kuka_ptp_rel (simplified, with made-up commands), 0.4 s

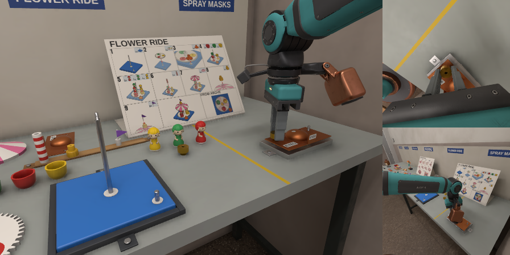R joints 10 11 100 0 70 107, 735 -121 42, 0 0 -100, 89 -46 0, 25. Camera 347 283 263, 85 -39 -36, -43 -90 -3

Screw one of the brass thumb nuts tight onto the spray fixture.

PTP_REL {A1 0.05, A2 0.01, A3 -0.10, A4 0.00, A5 0.25, A6 3.24}
GRIP(0.3)
